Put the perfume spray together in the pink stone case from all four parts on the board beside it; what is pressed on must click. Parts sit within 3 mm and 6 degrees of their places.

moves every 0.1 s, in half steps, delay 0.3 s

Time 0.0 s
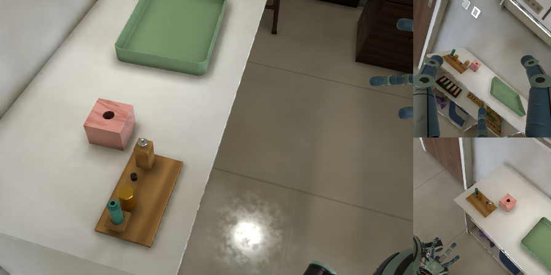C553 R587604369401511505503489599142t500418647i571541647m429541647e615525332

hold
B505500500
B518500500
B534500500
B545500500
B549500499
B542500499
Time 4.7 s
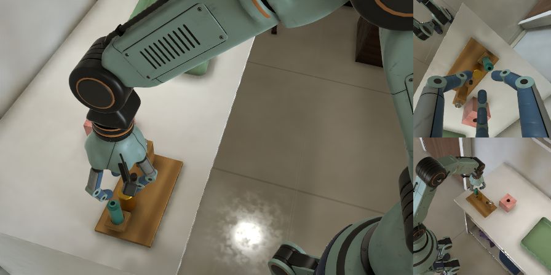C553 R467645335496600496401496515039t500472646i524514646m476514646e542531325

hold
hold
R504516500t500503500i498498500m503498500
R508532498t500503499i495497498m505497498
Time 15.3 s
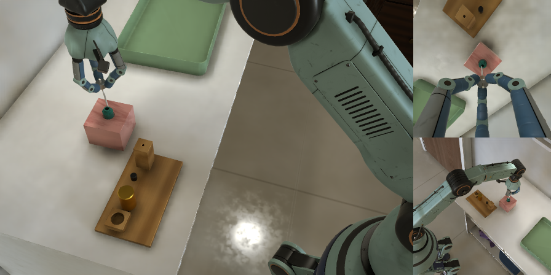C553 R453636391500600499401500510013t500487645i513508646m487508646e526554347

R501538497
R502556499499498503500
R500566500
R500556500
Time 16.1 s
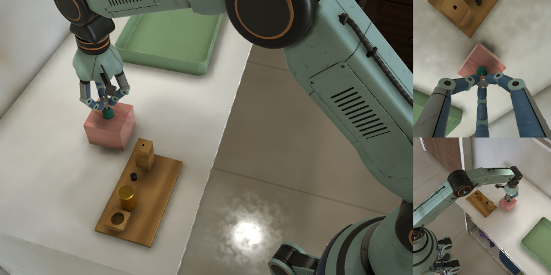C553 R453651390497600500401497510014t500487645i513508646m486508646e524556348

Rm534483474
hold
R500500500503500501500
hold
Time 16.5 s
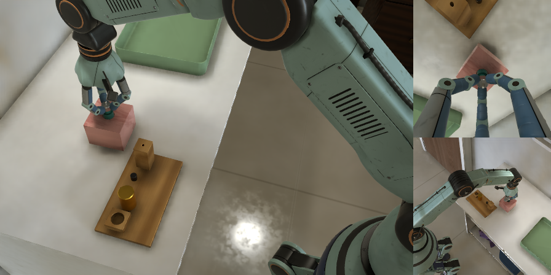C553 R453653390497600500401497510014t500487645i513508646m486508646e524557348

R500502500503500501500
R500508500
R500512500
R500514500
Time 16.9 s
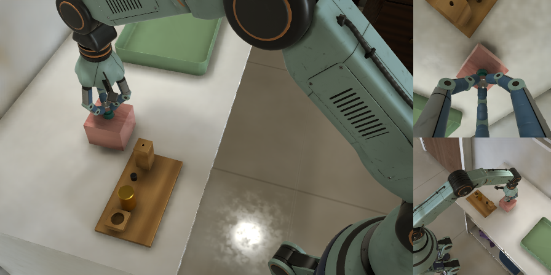C553 R453653390496600502401496510013t500487645i513508646m486508646e524557348

R500520500
R500526500
R500528500t500521487m534484473
R500528500i469481475m535484472
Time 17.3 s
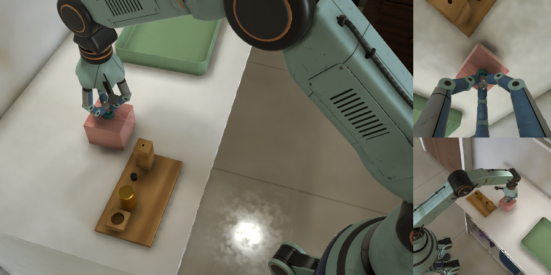C553 R453654390496600502401495510013t500487645i513509645m486508646e524557348

R500530500t500523485i470479475m533481473
hold
R503520501t500519487i475481478m526482477
hold
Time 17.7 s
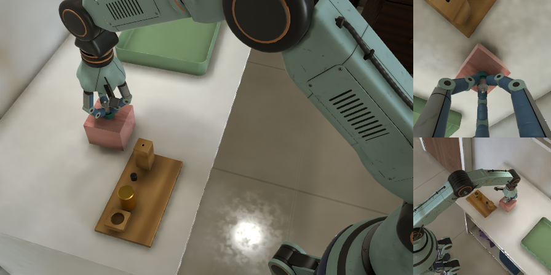C553 R453657390495600502401495510009t500489644i509509644m489509645e523558348

hold
hold
hold
hold
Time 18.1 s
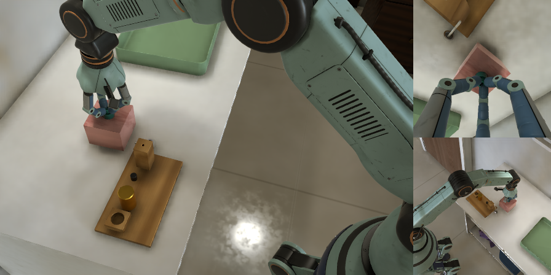C553 R453657390495600502401494510006t500490643i507509643m492508644e523558348

R503520501
R503508501t500517491i479483483m522484482
R503498501t500515492i481485485m520485484
R503496501t500509496i487489491m514488490
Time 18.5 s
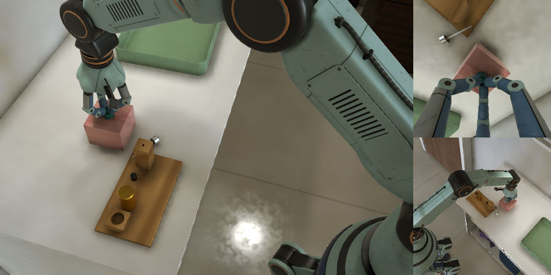C553 R453657390494600503401494510007t500490643i507509643m491509644e523558348

Rt500498501i501497499m501496498
Rt500490503i511503503m491502502
Rt500488503i513504503m489503502
R500500500t500488502i514503503m488504502
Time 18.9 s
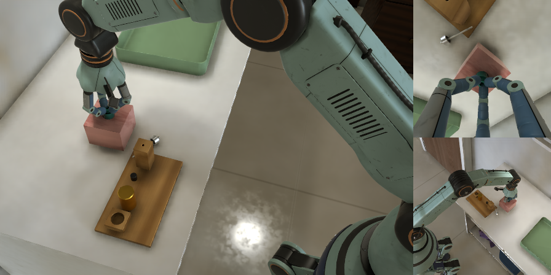C553 R453657390496600502401495510007t500489644i507509643m491508645e524557348

Rt500496500i507501501m494503501
Ri502499500m499501500
R500496500t500501500
R504478500501500502500
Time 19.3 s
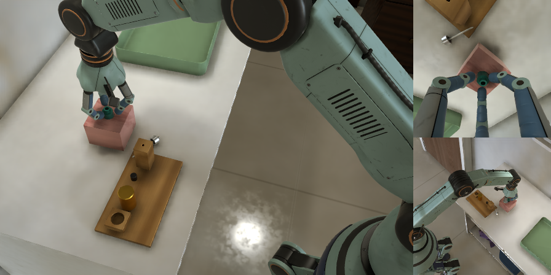C553 R453656391496600502401496510030t500476647i520512646m480511647e524558348

R508460498502504504500t500498500i502501500m498501500
R514460497500516504500
R518472495497528504500t500498500
R516484496495534503500
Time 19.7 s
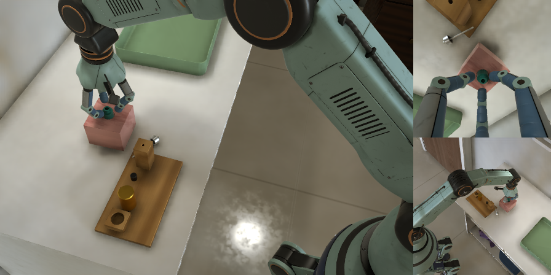C553 R454653391495600503401495510030t500477646i520511646m480511647e524556348

R513492498494536501500
R513496498494538501500
R511496499494538501500
R511496499494538501500
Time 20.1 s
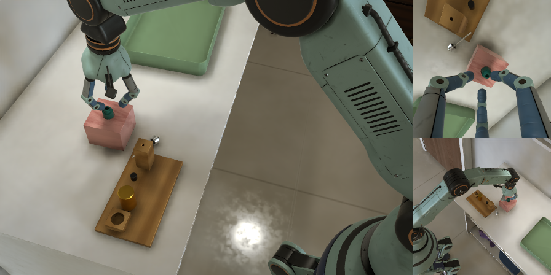C553 R457648390493600502405493531034t500475646i522513646m478513647e529550346

R510500497493538499500
R510500497493538499500
R510500497494538501500
R508500498494538501500
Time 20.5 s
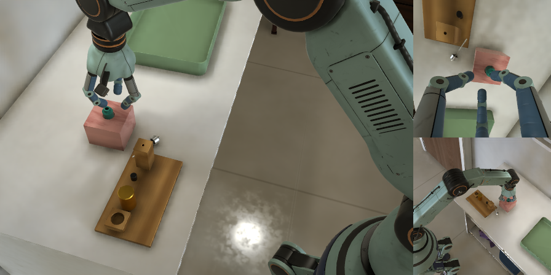C553 R459647389492600499418494557034t500475646i522513646m478513647e530549346

R508500498493538499500
R509502500495538498500
R509502500495538498500
R510502497493538499500
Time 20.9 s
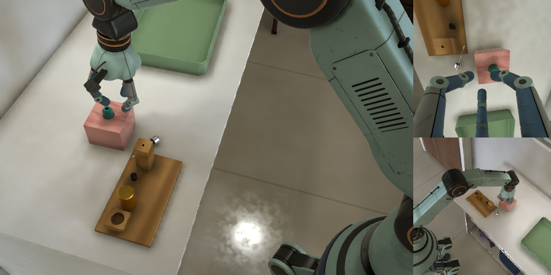C553 R461647389492600497438497578034t500475646i522513646m478513647e532548347

R510502497493538499500
R508502498493536499500
R508504498493536499500
R508504498495536498500
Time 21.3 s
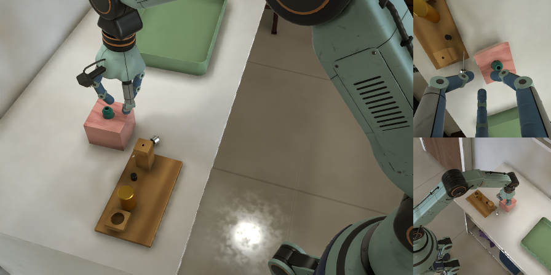C553 R463647388491599494463502593034t500475646i522513646m478513647e533547347

R509502500494538496500
R507502501494538496500
R506504499492536497500
R508504498492536497500
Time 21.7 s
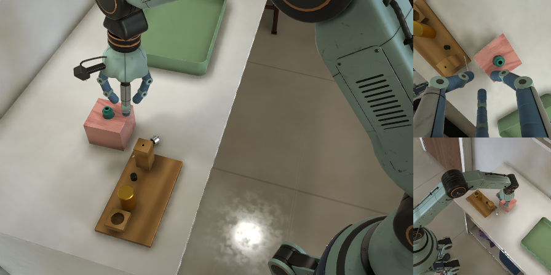C553 R465648388490599492490507599034t500475646i522513646m478513647e534546347

R508504498494536496500
R508504498494538496500
R508504498494538496500
R508504498494538496500
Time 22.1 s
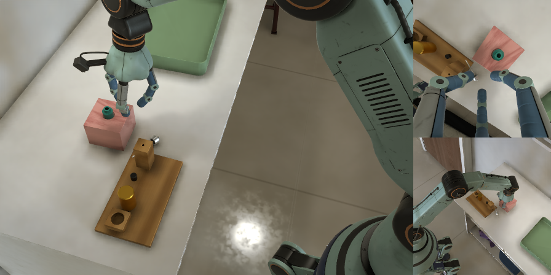C553 R467649388490599489518513597034t500475646i522513646m478513647e534546348

R508504498492536497500
R508506498492536497500
R509506500493536495500
R506506499493538495500
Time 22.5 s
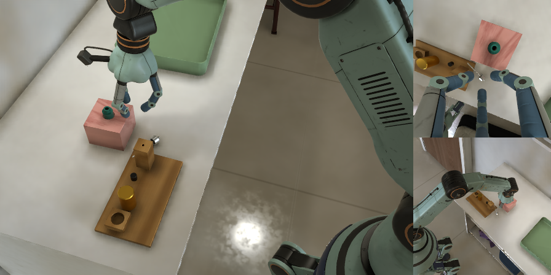C553 R468650387489599487546516587034t500475646i522513646m478513647e535546349

R506506499493538495500
R508506498493536495500
R508506498493536495500
R508506498493538495500
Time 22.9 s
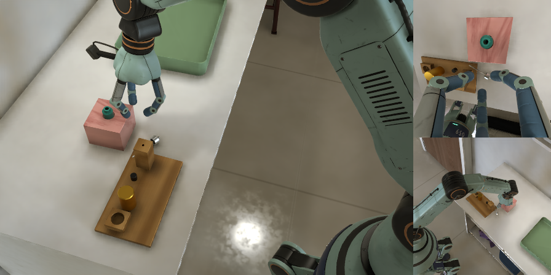C553 R470651387488598484569519570034t500475646i522513646m478513647e536546349

R508506498493536495500
R508506498493536495500
R509506500490538494500
R509508500490538494500
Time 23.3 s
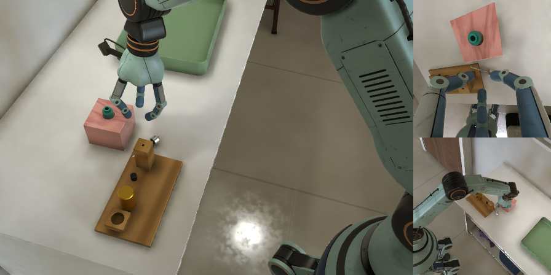C553 R472652386488598482586519547034t500475646i522513646m478513647e536546350

R508508498492536493500
R507508496492536493500
R506508499492536493500
R507510501492536493500
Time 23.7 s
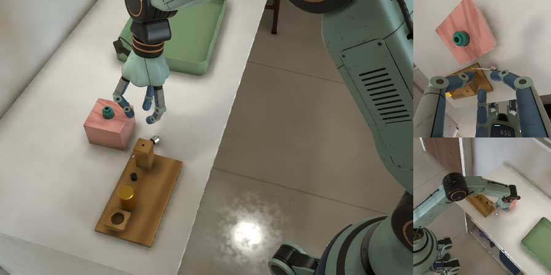C553 R474654386487597479596517520034t500475646i522513646m478513647e537546351

R508510498491536491500
R508510498491536491500
R508510498491536491500
R508512498491536491500
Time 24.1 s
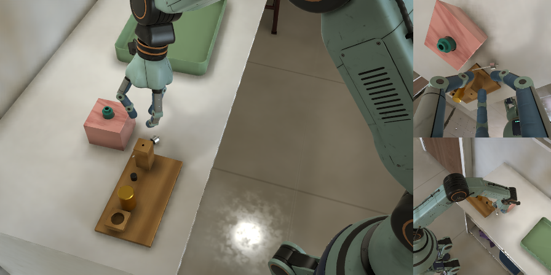C553 R475656386486596477599512492034t500475646i522513646m478513647e537546352

R508512498491536491500
R508514498493536490500
R508516498493536490500
R511520499490534489500
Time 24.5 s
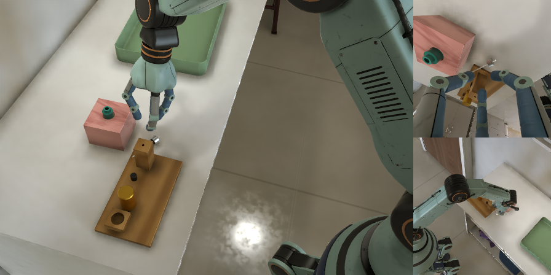C553 R477658385486596474593504465034t500475646i522513646m478513647e537547353

R511524499490532489500
R508530498491524491500
R506534499494514492500
R503522501
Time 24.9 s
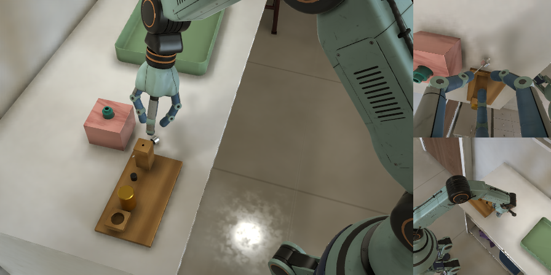C553 R479662385486595471581494442034t500475646i522513646m478513647e537549355

R500508500499502498500
hold
hold
R502520499
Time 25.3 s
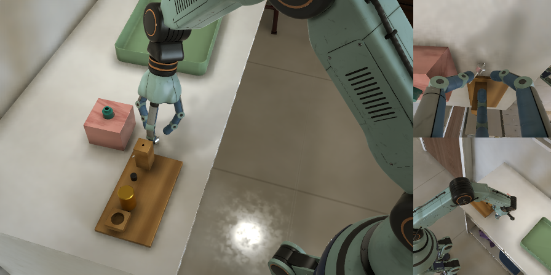C553 R480667385488594469575488434034t500475646i522513646m478513647e535552357

R503538501
R501538502
R501526502
R500514500
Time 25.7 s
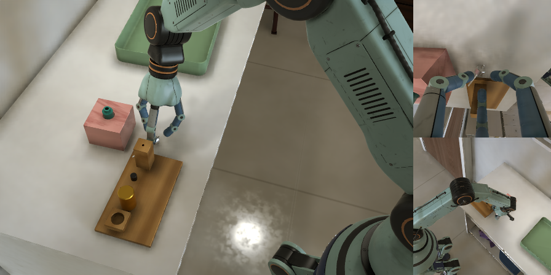C553 R480670384488594469574488434034t500475646i522513646m478513647e534553358

hold
hold
Rt500504500i496498500m504498500
hold
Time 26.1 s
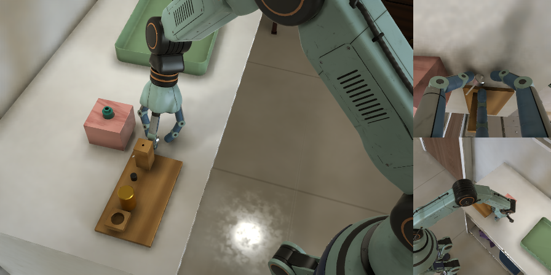C553 R480675385488594469574488434034t500475646i522513646m478513647e533557359

Rt500504500i496498500m504498500
Rt500504500i496498500m505497500
Rt500504500i496498500
Rt500504500i496498500m505497500
Rt500504500i496498500m505497500
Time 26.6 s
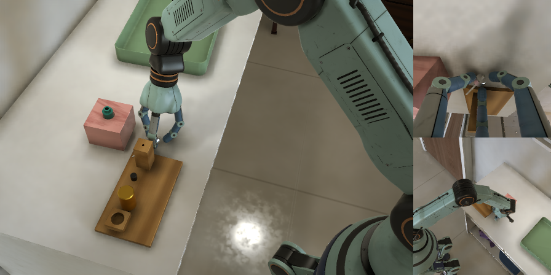C553 R480675385488594469574488434027t500479646i519511646m481511647e533557359

Rt500504500i496498500m505497500
Rt500499500i498499500m501500499
R500502500t500504498i495496497m507496496
Rt500509495i489493493m513493492
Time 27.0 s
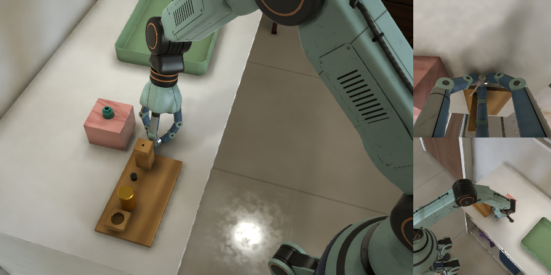C553 R480675385488594469574488434018t500483647i515509647m486508647e533557359

hold
Rm511494494
Ri491494495
hold
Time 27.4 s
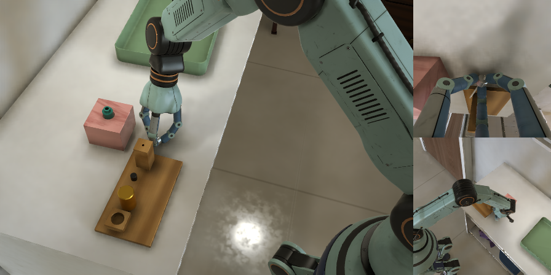C553 R480675385488594469574488434014t500484646i513508646m488507646e533557359

R499502498
hold
hold
Rt500509496i489492494m512493494
Rt500511495i488491492m513493492
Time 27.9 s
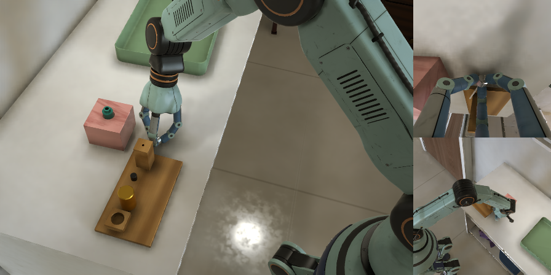C553 R480675384488594469574488434013t500484646i513508646m488507646e533557359

Rt500512494i486490491m515492491
hold
Rt500508497i491493495m510495495
R500498500501500502500
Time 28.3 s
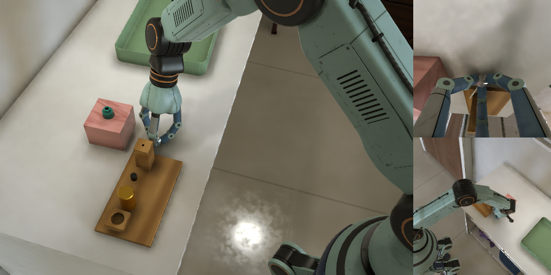C553 R480675384488594469574488434013t500485646i513508646m488506646e533557359

R495480503502500504500m510494494
R488458506505498506500m509494495
R483448506514492511500
R482452505523486515500
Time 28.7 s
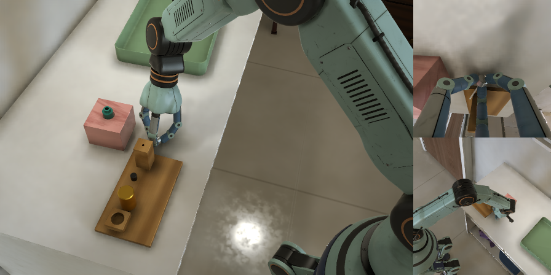C553 R480675384487594469574489434013t500484646i513507646m488507646e533556359

R483460502528482515500
R485466501530480514500
R485470501529478512500
R487474500529478512500
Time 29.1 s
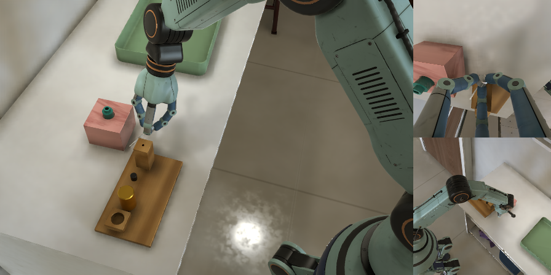C553 R476665386480596480579504439013t500484646i513507646m488506646e536549354

R487476500530478511500
R487476502530478511500
R489478501530478511500
R488480499530478511500
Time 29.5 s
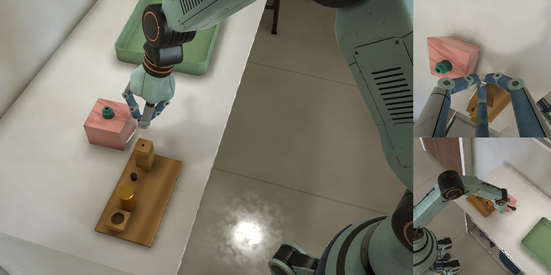C553 R473659387473596498587523456013t500484646i513507646m488506646e540542347

R488480499530476510500
R488482499530476510500
R489482501530478510500
R489484501530478510500
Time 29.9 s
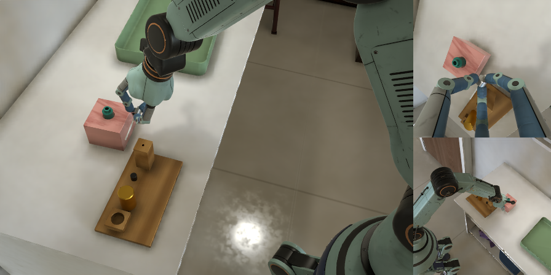C553 R470654387464592514590538479013t500484646i513507646m488506646e543536342

R491484500529478508500
R491484500529480508500
R488484499530480507500
R488484499530480507500
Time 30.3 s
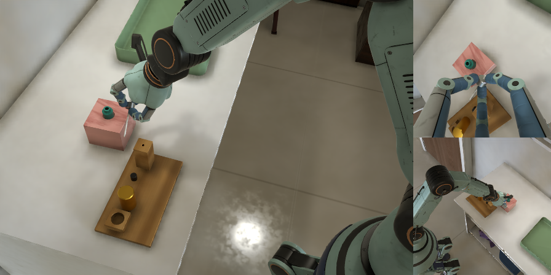C553 R467650388455585527589546504013t500484646i513507646m488506646e545533338

R489484501530480507500
R489484501533480508500
R488486499533480508500
R488486499532480506500t500510495i490492494
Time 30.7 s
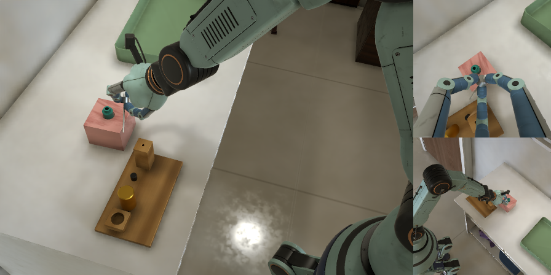C553 R465646388445575537584547528013t500484646i513507646m488506646e546532336

R489486501532480506500t500509496i491492495m508494496
R489486501533482508500
R487486500535482507500
R487488500535482507500
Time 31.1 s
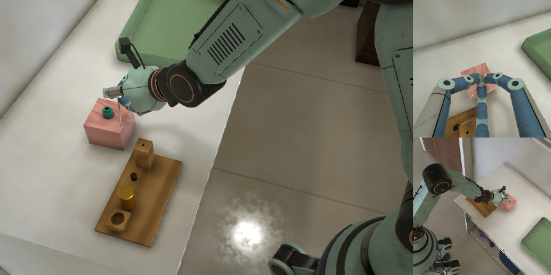C553 R462642388436562545576541551013t500484646i513507646m488506646e546532335

R487490502535484507500
R488488504535484507500t500510495i490492493m510493494
R487488502535484507500i491493494m509493495
R487490502535486507500t500509495m508493495
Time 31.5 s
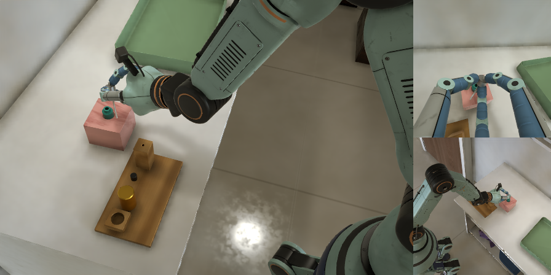C553 R459639389427546550566529570013t500484646i513507646m488507646e543534336

R485498501530488507500t500509496
R485504501524490508500
R492504502514494506500i492493495
R496502502505498502500
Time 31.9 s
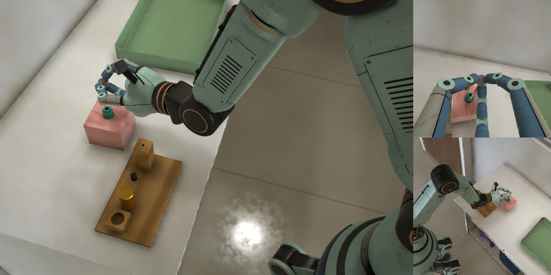C553 R456636389419530551556512582013t500485646i513507646m488506646e539538339

hold
hold
R502510499504500507500
R502518499508500512500
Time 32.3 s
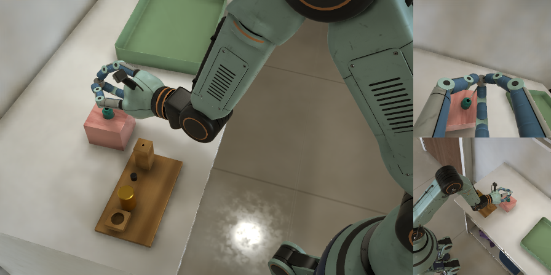C553 R454636390417523551553506584013t500484646i513507646m488506646e535542341

R502520499i491493495m509493495
R500514500502500504500i492493495m508494495
R502512499
R500512500
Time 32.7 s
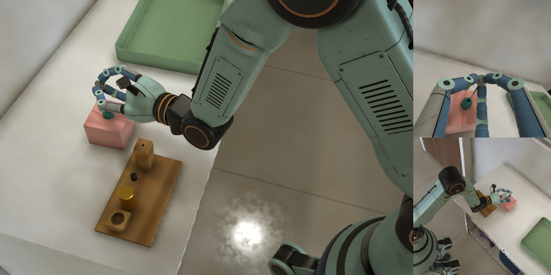C553 R455639389416517551553505585013t500484646i513507646m488506646e532545343

hold
R500502500
hold
hold
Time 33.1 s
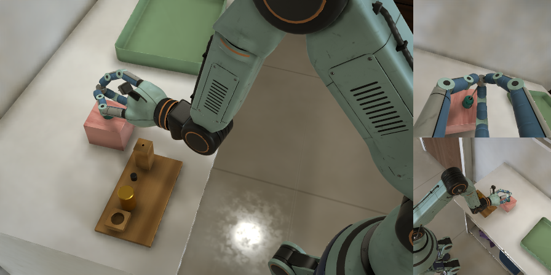C553 R455641389416516551553506585013t500484646i513507646m488506646e530548345

R500518500
R500534500
R500538500
R500532500
R500526500
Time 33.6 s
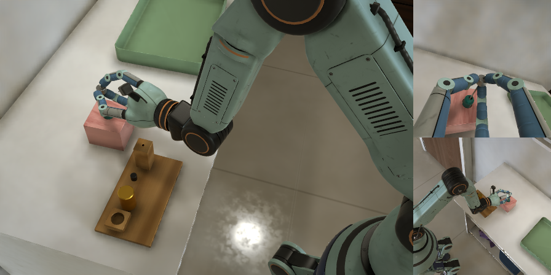C553 R455643389416516552553506585013t500484646i513507646m488506646e529549345

R500518500
R500508500
hold
hold
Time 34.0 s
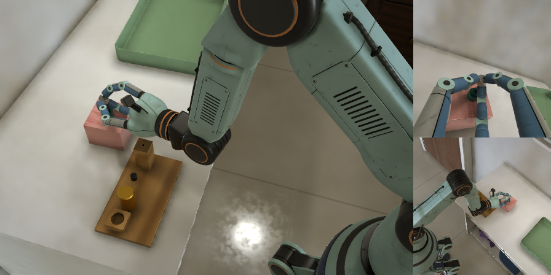C553 R455650389416516552553506585013t500484646i513507646m488506646e525555348

Rt500505498i496497498m504497498
Rt500499500i499500500m501500500
Rt500498500i502501500m498501500
Rt500497500i502501500m498501500
hold
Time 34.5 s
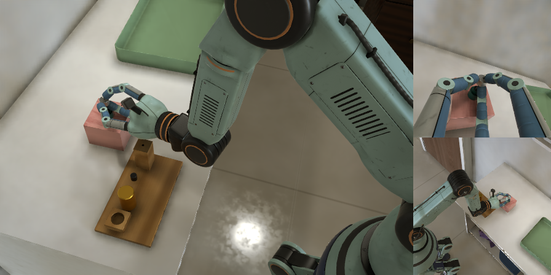C553 R455651389416516552553506585013t500484646i513507646m488506646e524556348

Rt500499500
R506496495498500496500t500494500i507504500m492505500
R521486487496500493500t500494500m492505500
R522478486491500487500t500494500i506504500
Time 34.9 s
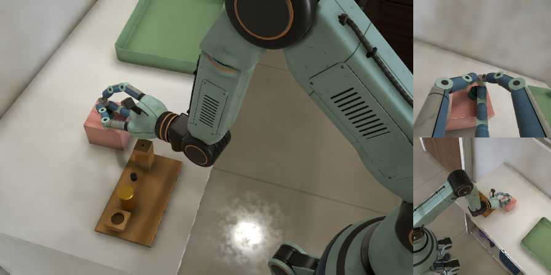C553 R455651389416516552553506585018t500481646i515508646m486507646e524556348

R513476491485500479500
R505480497481500471500
R500484500479498468500m499501500
R496486502478498466500
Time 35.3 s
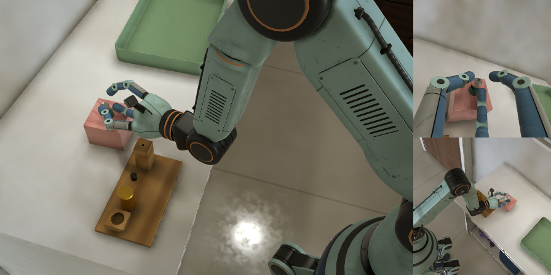C553 R458649387417522551553506584032t500475646i521511646m479512646e528550346

R495486503478500466500
R493488504478500466500
R493490504478500466500
R494492505479500468500
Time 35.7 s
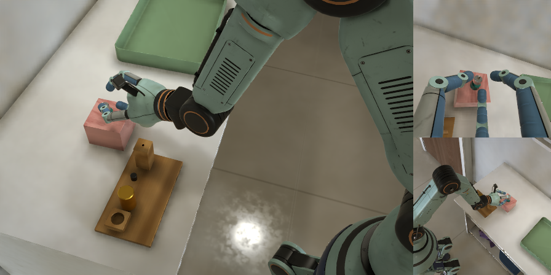C553 R458646387424547545554506584035t500474646i522513646m478513646e539538340

R492492506479500468500
R491492505480500465500
R491494505480500465500
R491496505479500468500
